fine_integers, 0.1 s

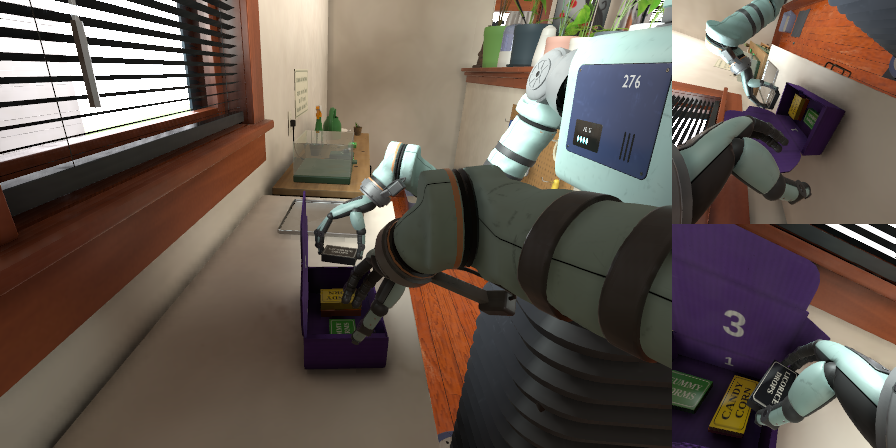R 462 -72 105, 5 37 -93, 99 -15 -1, 61, tips 12 3 105, 18 76 105, 3 77 105. L 428 187 156, 42 5 -91, -11 99 1, 54, tips 12 -6 104, 18 -73 105, 3 -72 105. Base. Camera 433 537 424, 6 -92 -40, -100 -8 2
46243,-7172,10465,-21685,-18622,-4156,6070,1235,307,10500,1754,7582,10536,344,7693,10484,42808,18704,15600,-1491,26990,428,5377,1229,-614,10440,1776,-7258,10513,350,-7244,10504,0,0,0

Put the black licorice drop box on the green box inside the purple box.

45501,-1788,10220,-19893,-20178,-3887,4609,1319,1230,10515,1739,6855,10555,326,7508,10486,42799,18730,15599,-1488,26987,429,5429,1240,-526,10433,1772,-7280,10513,354,-7265,10507,-16,-3,0
